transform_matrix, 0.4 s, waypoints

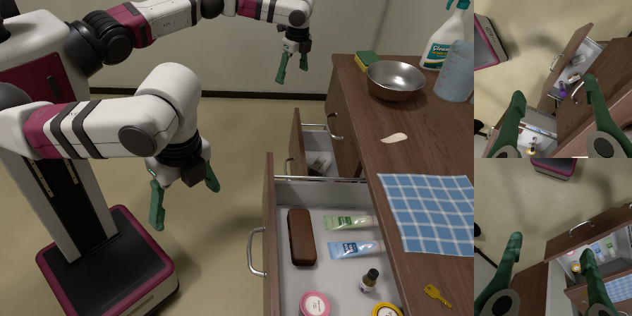R 508 96 390, 0 0 -100, 0 100 0, 100. L 235 699 256, 0 0 -100, 0 100 0, 100. Camera 825 -87 855, -51 48 -71, 68 73 1
right matrix: -1.000 0.000 0.000 0.508 0.000 1.000 0.000 0.096 0.000 0.000 -1.000 0.390; gripper: 0.100
left matrix: -1.000 0.000 0.000 0.235 0.000 1.000 0.000 0.699 0.000 0.000 -1.000 0.256; gripper: 0.100

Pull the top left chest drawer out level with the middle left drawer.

right matrix: -1.000 0.000 0.000 0.508 0.000 1.000 0.000 0.096 0.000 0.000 -1.000 0.381
left matrix: -1.000 0.000 0.000 0.235 0.000 1.000 0.000 0.699 0.000 0.000 -1.000 0.247
